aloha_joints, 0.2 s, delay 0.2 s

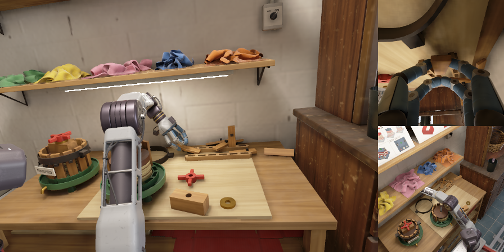R joints -8 32 69 -35 91 27, 882 -64 66, -10 -59 -80, 96 -26 7, 26, tips 18 -21 146, 18 21 146, -18 6 141, -18 -6 141. Torso joints 14. Base. Camera -54 -240 458, 94 14 -31, 11 -99 -11
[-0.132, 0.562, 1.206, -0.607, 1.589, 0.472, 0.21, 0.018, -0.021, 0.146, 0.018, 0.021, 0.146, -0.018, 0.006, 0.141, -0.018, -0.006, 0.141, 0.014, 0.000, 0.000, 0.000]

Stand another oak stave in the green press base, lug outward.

[-0.173, 0.477, 1.339, -0.715, 1.560, 0.517, 0.09, 0.018, 0.000, 0.138, 0.018, -0.007, 0.134, -0.018, -0.003, 0.137, -0.018, 0.003, 0.137, 0.014, 0.000, 0.000, 0.000]
